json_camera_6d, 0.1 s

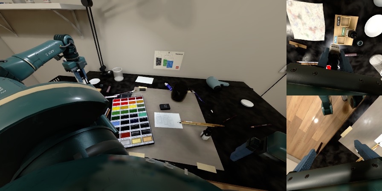R 298 197 234, 0 75 66, -70 -47 54, 110. L -381 -105 602, 1 75 66, 29 -63 72, 29. Base. Head 46 41. Camera 478, 0 -75 -66
{"right": {"position": [0.298, 0.197, 0.234], "rotation": [-0.717, 0.461, -0.523, -0.697, -0.474, 0.538], "gripper": 0.110}, "left": {"position": [-0.381, -0.105, 0.602], "rotation": [-0.957, -0.182, 0.226, 0.290, -0.633, 0.718], "gripper": 0.029}, "base": [0.000, 0.000, 0.000], "head": [0.800, 0.722]}

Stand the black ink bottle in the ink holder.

{"right": {"position": [0.299, 0.197, 0.234], "rotation": [-0.717, 0.460, -0.523, -0.697, -0.474, 0.538], "gripper": 0.110}, "left": {"position": [-0.432, -0.109, 0.637], "rotation": [-0.980, -0.129, 0.149, 0.197, -0.653, 0.731], "gripper": 0.000}, "base": [0.000, 0.000, 0.000], "head": [0.799, 0.722]}
